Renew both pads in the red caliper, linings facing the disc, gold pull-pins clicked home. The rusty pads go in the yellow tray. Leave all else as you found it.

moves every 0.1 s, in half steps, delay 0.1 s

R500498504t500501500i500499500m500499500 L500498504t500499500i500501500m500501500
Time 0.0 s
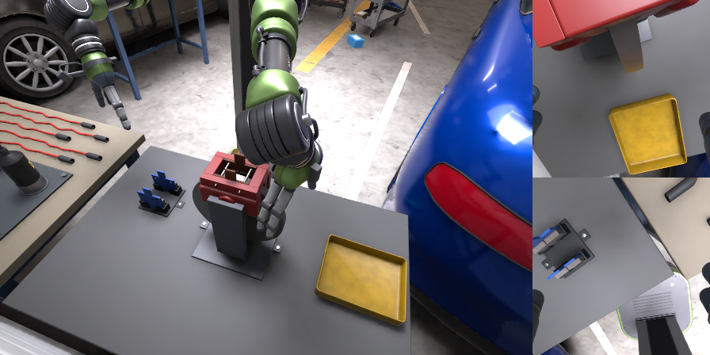C548 R403610405499600494435505575126t500425646i512574647m488574647e417551505 L516610331500600500567500574126t500575645i512426647m488426647e506537403

R502496506498498506500t500509500i500491500m500491500 L502492498494504502500t500491500i500509500m500509500
R504490514494496514500t500512500i500488500m500488500 L502482488486508506500t500488500i500512500m500512500
R507482524487492528500t500511500i500489500m500489500 L499464476476516513500t500489500i500511500m500511500
R511474536481488543500t500510499i500490499m500490499 L493444472467524521500t500489500i500511500m500511500
R514466546476486555500t500511500i500489500m500489500 L481426481463530525500t500489500i500511500m500511500
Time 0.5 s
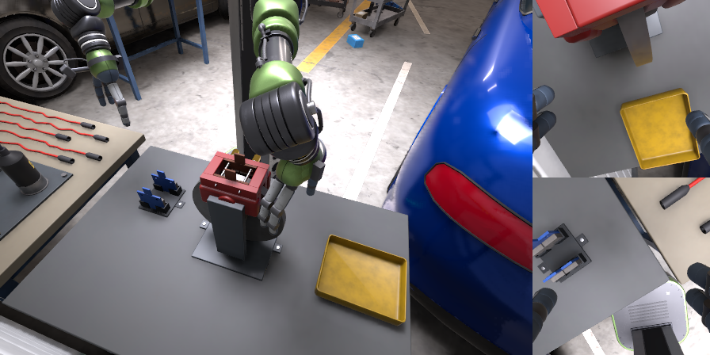C548 R404609407490599490432501574106t500438646i512561647m488561647e418552509 L516607328495600492571509570107t500563646i512439647m488439647e507539406

R514458554474484561500t500511500i500489500m500489500 L468412497461534527500t500489500i500511500m500511500
R512454558472482563500t500512500i500488500m500488500 L453408518465536527500t500489500i500511500m500511500
R510450560472482565500t500511500i500489500m500489500 L441408536469536527500t500489500i500511500m500511500
R508450560470482565500t500511500i500489500m500489500 L434412550473536525500t500489500i500511500m500511500
R504446562470482565500t500511500i500488500m500488500 L428416560475534523500t500489500i500511500m500511500
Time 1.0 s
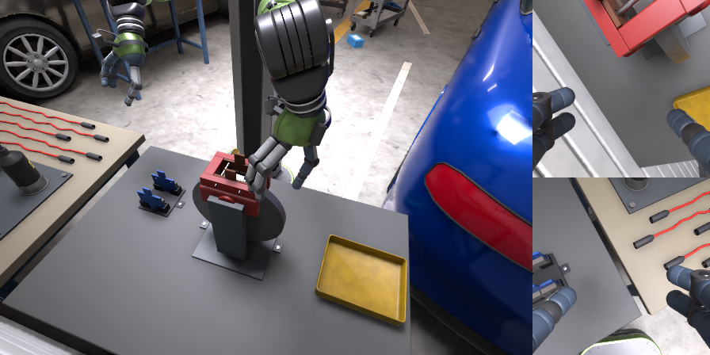C548 R406600417452582469427483566072t500455646i512544647m488544647e425556530 L507589329472592472580538545073t500546646i512456647m488456647e508547420

R500446558470482563500t500512500i500488500m500488500 L428424568477534523500t500489500i500512500m500512500
R498446554470482561500t500512500i500488500m500488500 L426430575477532523500t500488500i500512500m500512500
R496454546474482553500t500512500i500488500m500488500 L427440581479532523500t500488500i500512500m500512500
R495462536479484543500t500513500i500487500m500487500 L427450587483532523500t500487500i500513500m500513500
R497474522487490530500t500505499i500496499m500496499 L427464591485532525500t500488500i500513500m500513500
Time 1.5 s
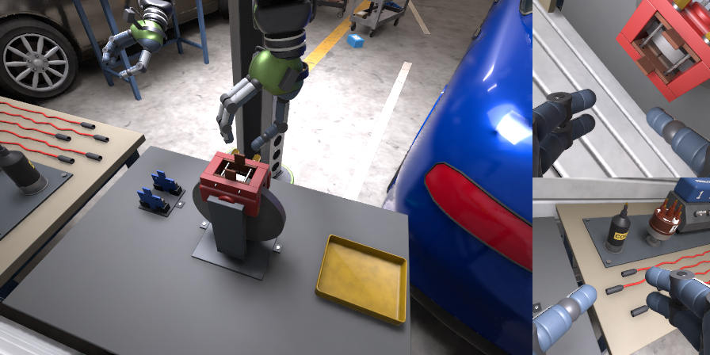C548 R405588427430548447430466562036t500473646i512526647m488526647e424555552 L491575343451581466580556518038t500528646i512473647m488473647e507553436

R498486512t500515495i500488497m500488497 L425476595489532524500t500491497i500507498m500507498
R500494504496498506500t500505499i500496499m500496499 L427492597491532526500t500496499i500504499m500504499
Rt500513496i500489497m500489497 L427506597493532526500t500492497i500507498m500507498
Rt500496502i500502501m500502501 L431522594493532528500t500484494i500513496m500513496
L435532590495530528500t500498500i500501500m500501500
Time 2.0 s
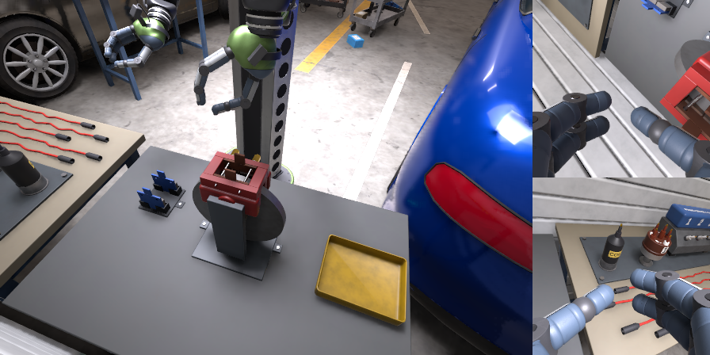C548 R404586429427538443431462562010t500487643i512514645m488514645e423554557 L476572362431568474571570496012t500514644i512485645m488485645e507556454

L445538576497524526500t500494499i500505499m500505499
Ri500502501m500502501 L456536560499518520500t500510504i500493503m500493503
L471526539498512514500i500495502m500495502
L485514521
hold
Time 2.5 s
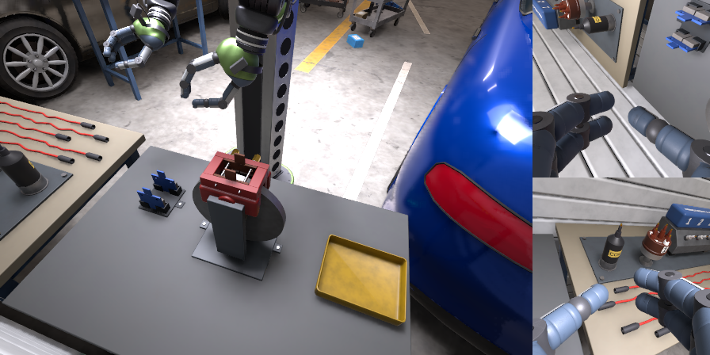C548 R404586429427538443431462562021t500481645i512519646m488519646e423554557 L465578375419556484558580485014t500516645i512485646m488485646e508556469

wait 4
R500498504 L502498504
hold
hold
R500500504
hold
hold
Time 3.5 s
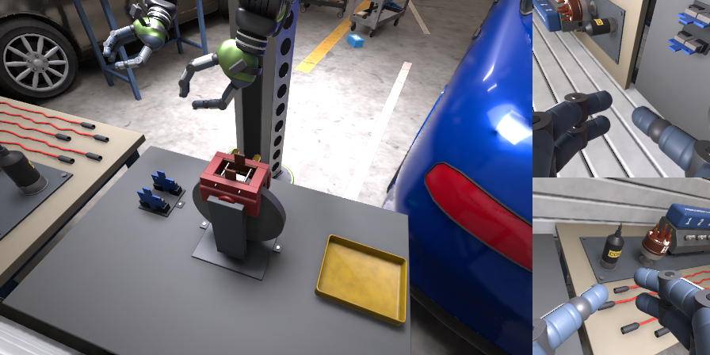C548 R404586429427539443431462562021t500480645i512519647m488519647e423554558 L465578376418555484558580485017t500518645i512484646m488484646e508556470

hold
B500503503
B500512512
B501525525
B501537537
B501547547
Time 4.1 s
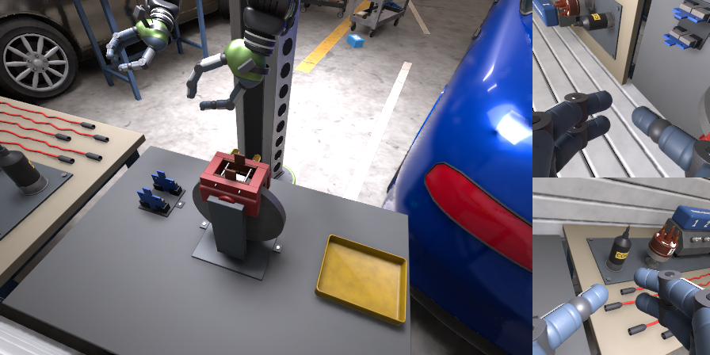C548 R409586425430539440429462559021t500480645i512519647m488519647e425554553 L472578373419556481559580486017t500518645i512484646m488484646e513556468

R512498492 B500554554
B500559559
B499561561
B499560560
L498496508 B499555556
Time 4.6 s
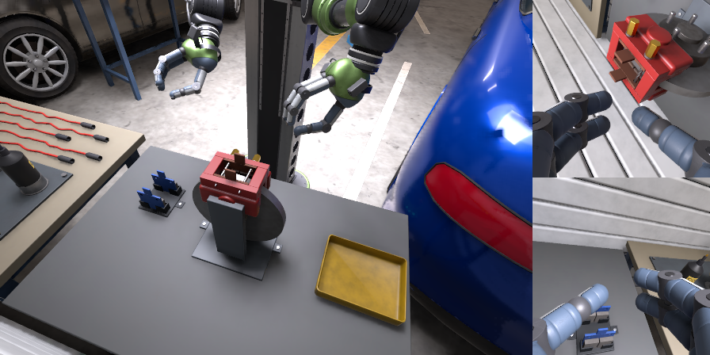C548 R451586393443539428419462544021t500480645i512519647m488519647e440554523 L523579355424556466560580498017t500518645i512484646m488484646e543556457

L496496506500500500500 B500549550
B500541542
B501531532
B501518519
hold
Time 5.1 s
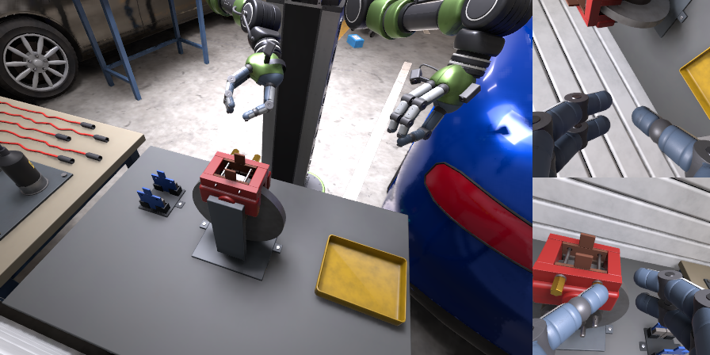C548 R491586375455538419413461530021t500480645i512519647m488519647e457554501 L568579349431555454559581509017t500518645i512484646m488484646e570556454

hold
hold
hold
hold
hold
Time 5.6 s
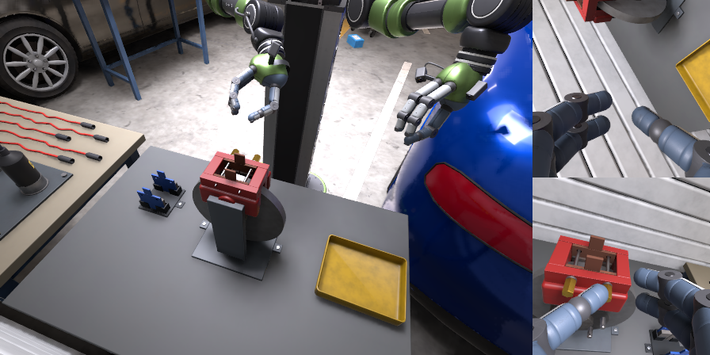C548 R492586375457539419412462529021t500480645i512519647m488519647e458554500 L569578350432556453559580509017t500518645i512484646m488484646e572556453

hold
hold
hold
hold
R492510496
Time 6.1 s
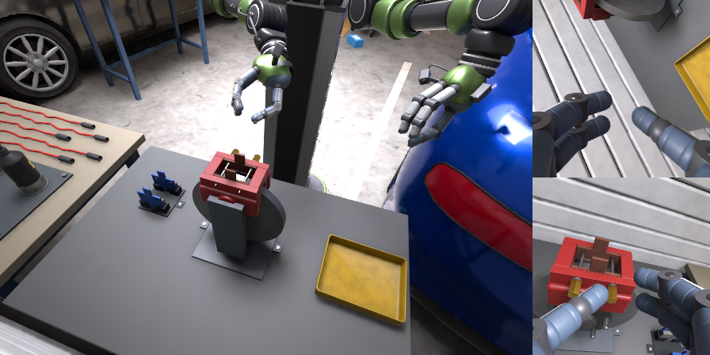C548 R493586374457538419412462529021t500480645i512519647m488519647e459554499 L571578349432555453559580509017t500518645i512484646m488484646e572556453

R490524488
R485542474
R479556467500502500500
R477562465
R477562467
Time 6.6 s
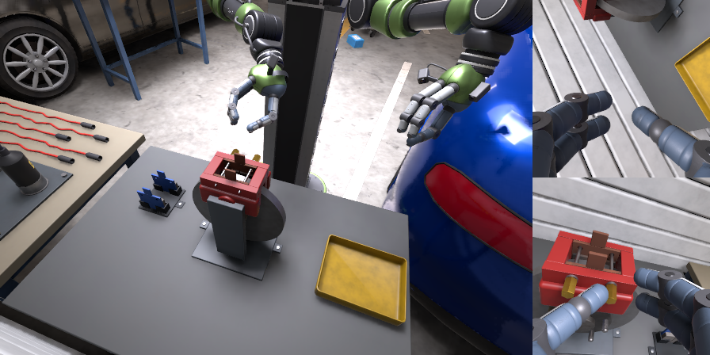C548 R491592371456538419412462529021t500480645i512519647m488519647e461554498 L570578349432556453559580509017t500518645i512484646m488484646e572556453

R483554475
R487544480
R492534488
R496524492
R498514496
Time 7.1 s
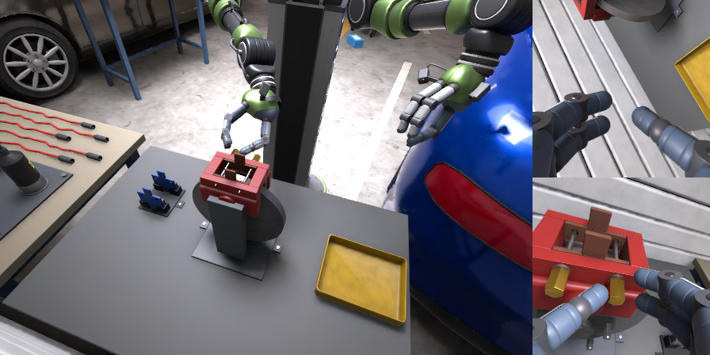C548 R487603365456539419412462530021t500480645i512519647m488519647e464555493 L570578349432556453559580509017t500518645i512484646m488484646e572556453

hold
R500502502
hold
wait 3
R500500500t500503500i500496500m500496500
R502502498t500504500i500495500m500495500
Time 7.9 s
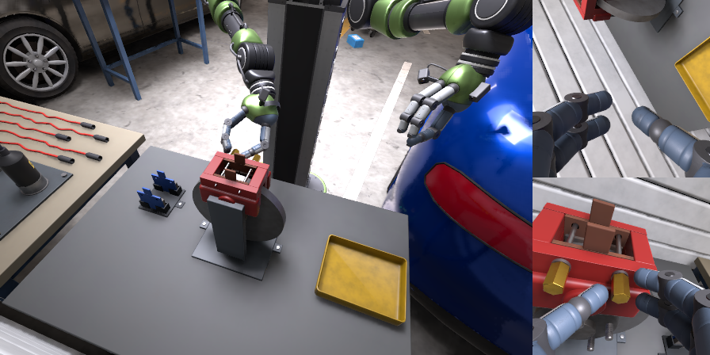C548 R487605364456539419412462529021t500480645i512519647m488519647e465555492 L570578349432556453559580509017t500518645i512484646m488484646e572556453

Rt500504500i500495500m500495500
Rt500504500i500495500m500495500
Rt500504500i500495500m500495500
Rt500504500i500495500m500495500
Rt500499500i500499500m500495500
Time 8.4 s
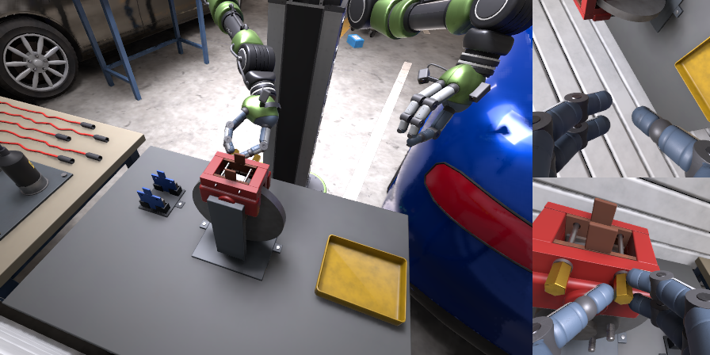C548 R487605364456539419412462529009t500486645i512512647m488512647e465556492 L570578349432556453559580509017t500518645i512484646m488484646e572556453

Rt500501500i500499500m500499500
Rt500511495i500491496m500492496
Rt500522489i500483492m500485492
hold
R500498504
R502498510t500520490i500482492m500486493
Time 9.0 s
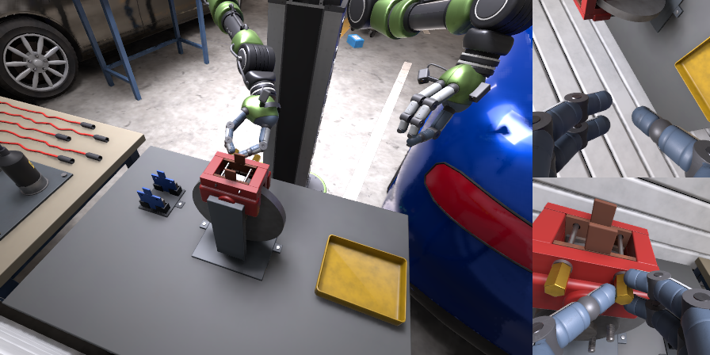C548 R487605363456538419412462530004t500488644i512511646m488508646e465556492 L570578349432556453559580509017t500518645i512484646m488484646e572556453

R507498518t500522488i500480490m500484492
R511498538t500525486i500478489m500481491
R518498557t500526485i500477488m500481490
R525498577
R527500583500500500500
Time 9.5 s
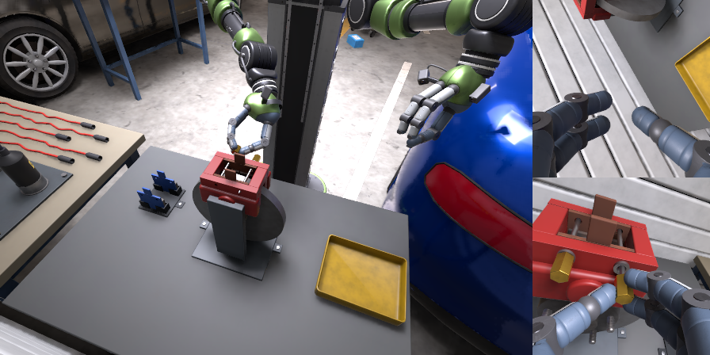C548 R489605368456538419413462530003t500489644i512511647m488508646e463555494 L570579349432556453559580509017t500518645i512484646m488484646e572556453

R525506577494500502500
R520512561488502504500
R513516538484500505500
R507518518484500505500
R502514506488498504500
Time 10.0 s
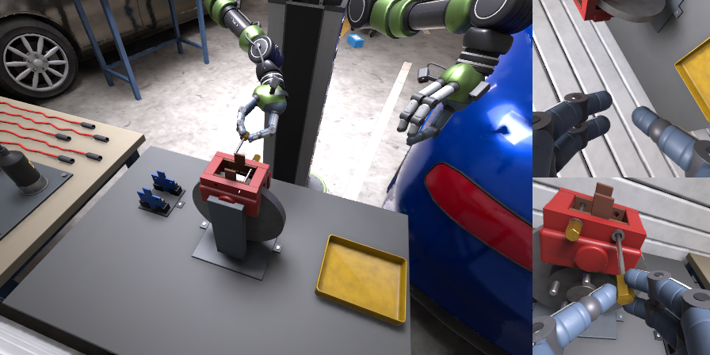C548 R493606380454532417414462533003t500489644i512511647m488508646e457553499 L570578350432555453559580509017t500518645i512484646m488484646e572556453

hold
hold
Rt500524486i500476487
hold
hold
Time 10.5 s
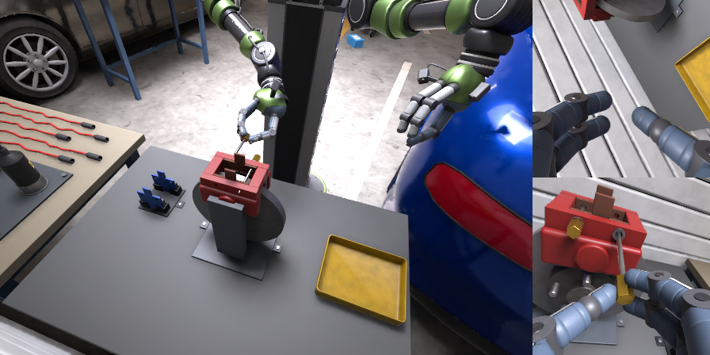C548 R493607380454527415414462534003t500489644i512511646m488508645e456553498 L570578349432556453559580509017t500518645i512484646m488484646e572556453

Rt500513494i500487495m500491496
Rt500500501i500500501m500500501
Rt500498500i500501500m500501500
Rt500498500i500503500m500502500
R500500502t500497499i500504499m500503499
Rt500495500i500507500m500508500
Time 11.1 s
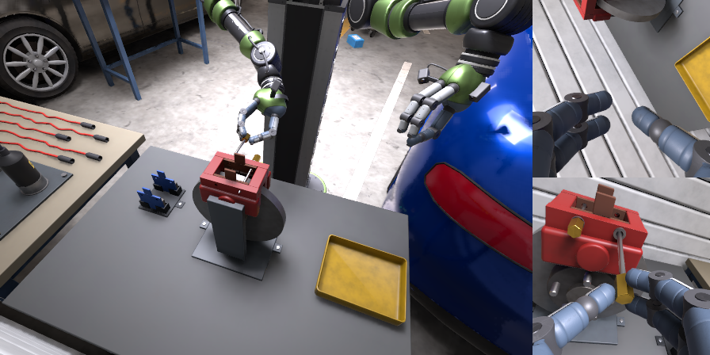C548 R493608380454527415414462534008t500486645i512513647m488510646e456553498 L570578349432556453559580509017t500518645i512484646m488484646e572556453

Rt500494501i500507500m500509500
Rt500496501i500504500m500506500
Ri500501500m500503500
hold
hold
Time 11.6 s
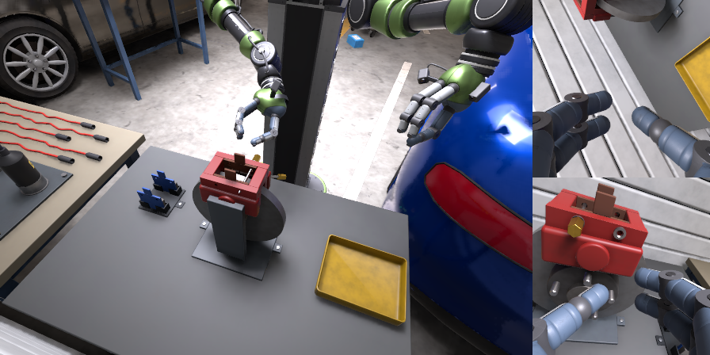C548 R493608380454528415414462534021t500481645i512519646m488518646e456553498 L570578349432556453559580509017t500518645i512484646m488484646e572556453

R500496502
R500486502
R500472502
R504456496
R508446486502500498500
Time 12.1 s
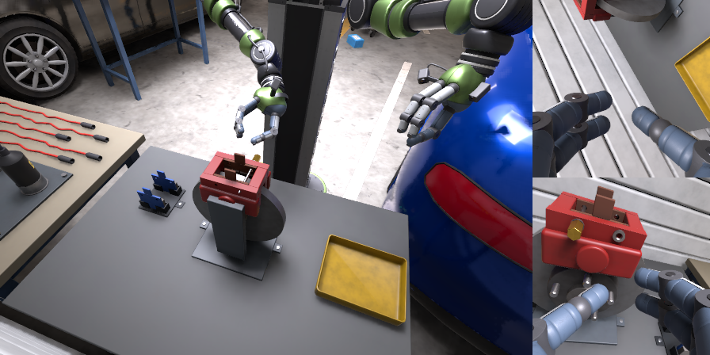C548 R493606380454528415414462534021t500481645i512519647m488519646e456553499 L570578349432556453559580509017t500518645i512484646m488484646e572556453

R513450468506500498500
R520464443510500496500
R527484425514500496500
R529502417514500496500
R525518423514500496500
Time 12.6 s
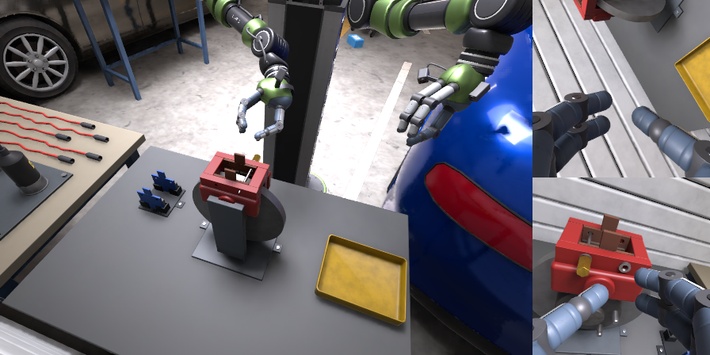C548 R496598373455532417413462532021t500481645i512519647m488519646e460555495 L570578350432556453559580509017t500518645i512484646m488484646e572556453

R516528439
R507530462506500498500
R499528480
R498520492
R498512498
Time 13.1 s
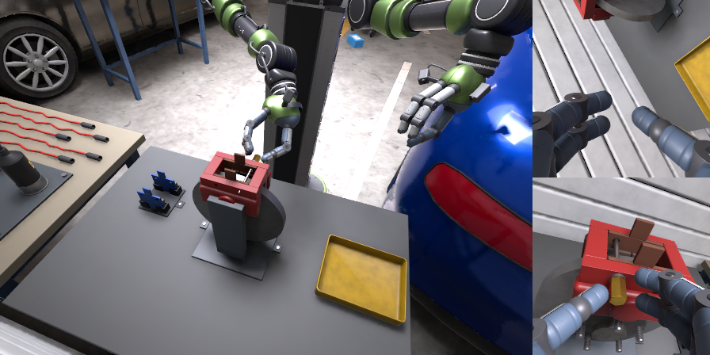C548 R499603360455539419413461530021t500481645i512519647m488519646e467556484 L570578349432556453559580509017t500518645i512484646m488484646e572556453

hold
hold
hold
R502498500t500503500i500496500m500497500
Rt500504500i500495500m500496500
Ri500495500
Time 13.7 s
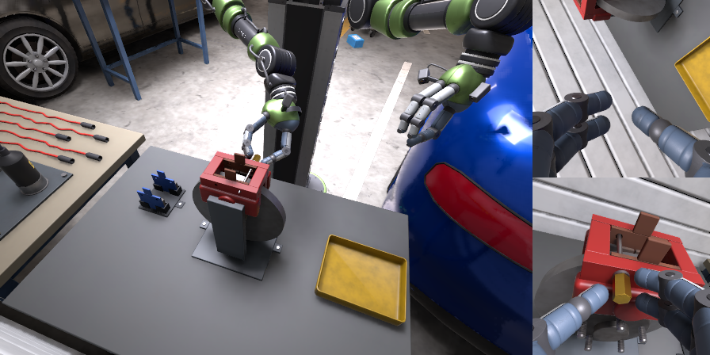C548 R499605360456539419413461530020t500481645i512519647m488518646e468556483 L570578349432556453559580509017t500518645i512484646m488484646e572556453

Rt500504500i500495500m500496500
R500500502t500504500i500495500m500496500
Rt500504500i500495500m500496500
Rt500499500i500495500m500496500
Rt500501500i500499500m500501500
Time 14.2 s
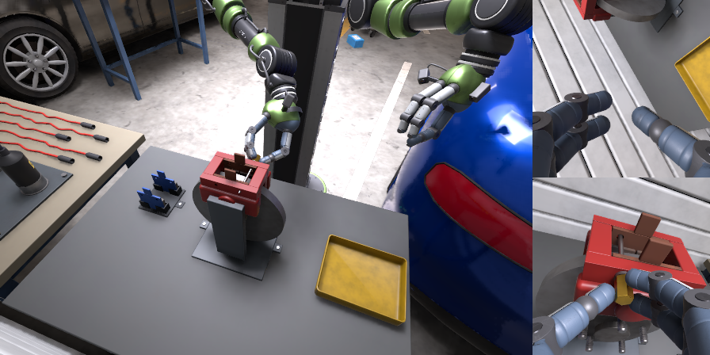C548 R500605359456539419413461530009t500487645i512512647m488513646e468556483 L570578349432556453559580509017t500518645i512484646m488484646e572556453

Rt500511495i500492496m500493497
Rt500522489i500485492m500485493
Rt500528484i500478489m500479490
R500498504t500525485i500478489
R502498510
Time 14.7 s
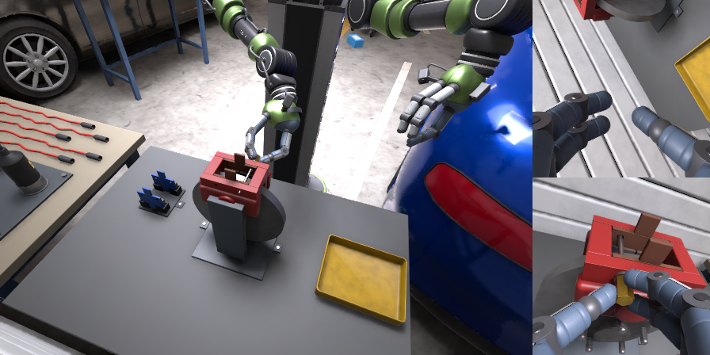C548 R500605359455539419413462530004t500489644i512511646m488511646e468556483 L570578349432556453559580509017t500518645i512484646m488484646e572556453

R507500518t500524486
R511500538
R518500559
R525500575
R527500583500500500500
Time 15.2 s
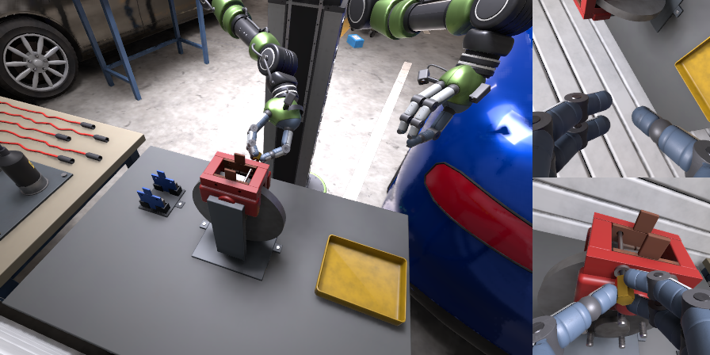C548 R501605363455538419413462530004t500490644i512511646m488510646e467556485 L570579349432556453559580509017t500518645i512484646m488484646e572556453

R525506575494500502500
R520512561488500502500
R511516538484500505500
R507518516482500505500i500477488m500480490
R502514506488498504500
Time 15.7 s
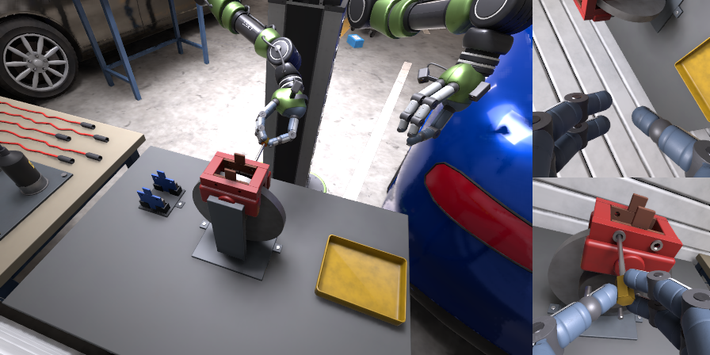C548 R505606376454533417413462532004t500490644i512511646m488510646e461555490 L570578350432555453559580509017t500518645i512484646m488484646e572556453

R502508502
hold
hold
R500500502500500500500
hold
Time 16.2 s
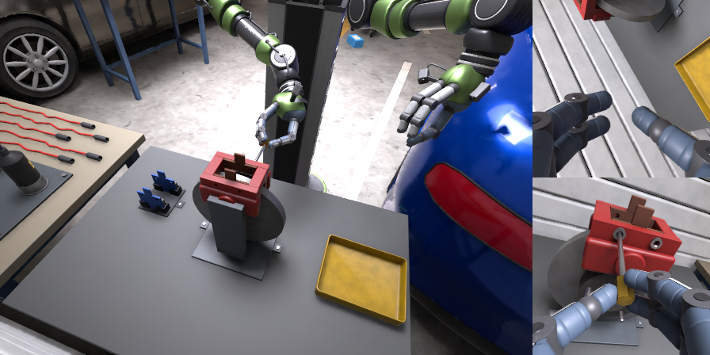C548 R505608376454527415414462534004t500490644i512511646m488510646e461556489 L570578349432556453559580509017t500518645i512484646m488484646e572556453

hold
hold
R502498500504498498500
R502496500506498498500
hold
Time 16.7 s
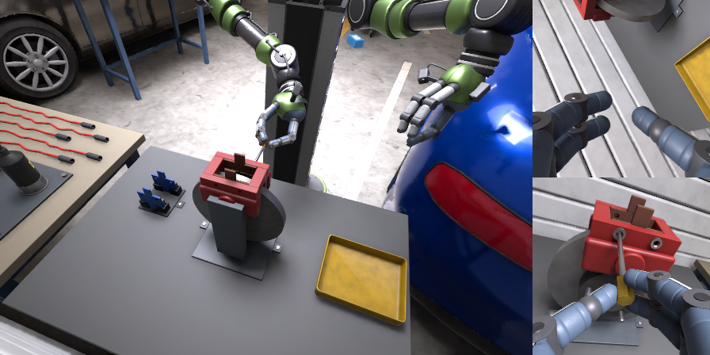C548 R505607376454528416414462534004t500490644i512511646m488510646e461556489 L570578349432556453559580509017t500518645i512484646m488484646e572556453

hold
R500500500t500523487
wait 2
Rt500512495i500488495m500490496
Rt500501500i500499500m500499500
Rt500499500i500502500m500501500
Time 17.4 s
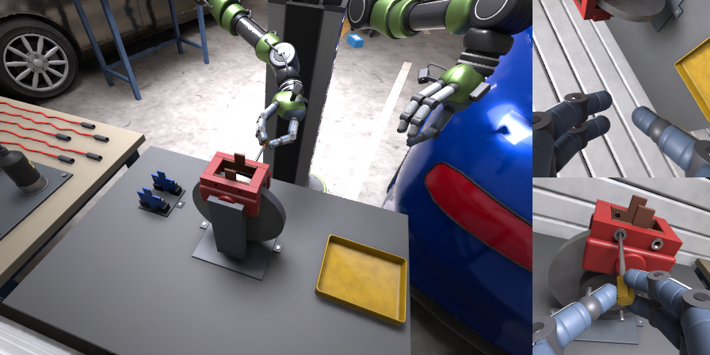C548 R505607376454529416414462534004t500489644i512511646m488510646e461556489 L570578349432556453559580509017t500518645i512484646m488484646e572556453

Rt500498500i500503500m500502500
Rt500497500i500504500m500503500
Rt500495500i500507500m500505500
Rt500494500m500506500
Rt500496501m500504500
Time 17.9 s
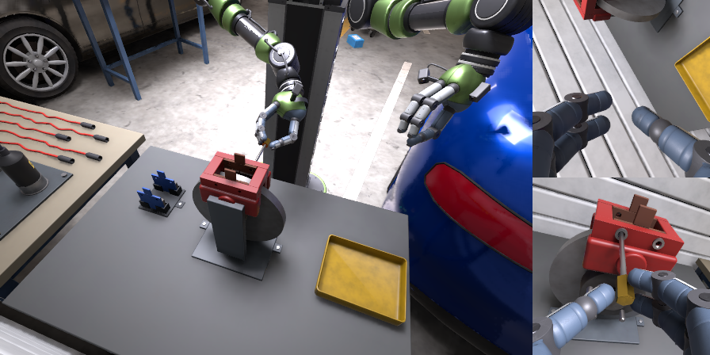C548 R505607376455530416414462533013t500485644i512515646m488515646e461556489 L570578349432556453559580509017t500518645i512484646m488484646e572556453

hold
Rt500499501
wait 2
R500490502 L488500502498510496500
R500480502 L476502501494520492500
R498460502 L456506499487536484500
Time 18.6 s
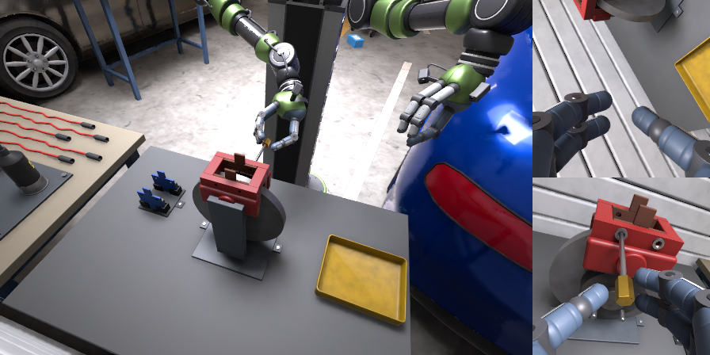C548 R505607376455530416414462533021t500481646i512519646m488519646e461555489 L570578349431556453559580509017t500518645i512484646m488484646e572556453

R494444500504502500500 L440508498483548481500
R484434495510504500500 L426510498479558479500
R473432485520504497500 L418510499477562479500
R457438475530502497500 L414510499475566481500
R443446470538500497500 L412508497473566483500
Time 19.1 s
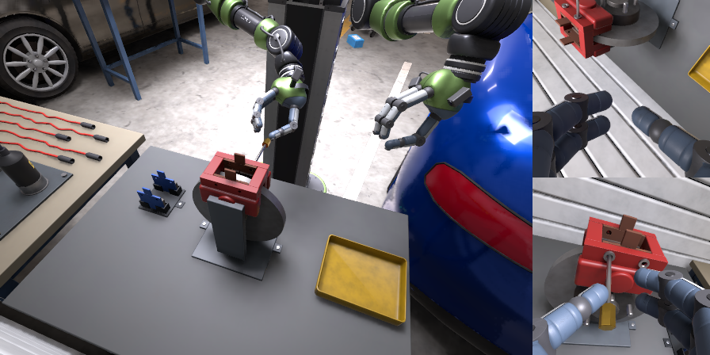C548 R503597375453534418414461533021t500480646i512519646m488519646e460555492 L558580349426561471567571479017t500518645i512484646m488484646e574556452

R427458468542492497500 L412508497472568487500
R417470467544482497500 L410508499472566489500
R405482471542472499500 L410508501472566489500
R397492475538462499500 L408508501470566489500
R389506482534456499500 L406510501470568491500
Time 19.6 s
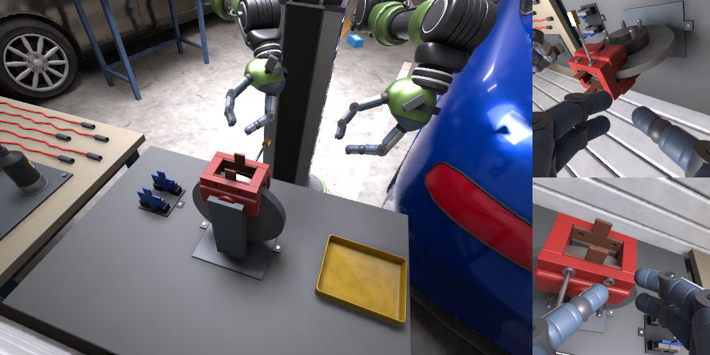C548 R488589368459557429412455514021t500480646i512519646m488519646e466556491 L539583349424565495553556436017t500518645i512484646m488484646e575556447

R386520488530450497500 L406510503470568491500
R380538496526448497500 L406512503470566493500
R376552502524446495500 L406512503470566493500
R374566508522446495500 L404514503470566493500
R374576516522444493500 L402516503468566491500
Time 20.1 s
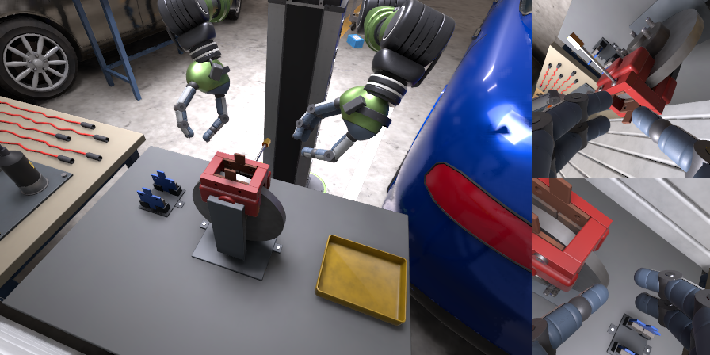C548 R465595366484573433413458474021t500480646i512519646m488519646e471556483 L520585349432571516518537409017t500518645i512484646m488484646e574556439

R379584522522446493500 L402518505468566491500
R383588530522446491500 L402520507470564493500
R389590538522448491500 L410524507474556495500
R395592546524448489500 L422530511478546495500
R408594553524450489500 L440532510484530497500
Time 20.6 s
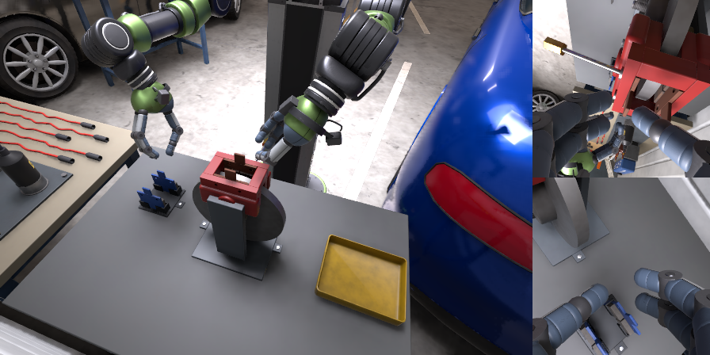C548 R440613370513582445429469437021t500481646i512519646m488519646e462555465 L500590350447580528475517405017t500518645i512484646m488484646e568555430

R420596559524452491500 L456532511490516498500
R440596564522454491500 L470530509
R456592564518458493500 L482524509498502500500
R480582553514466496500
R497570538510476500500 L498506504
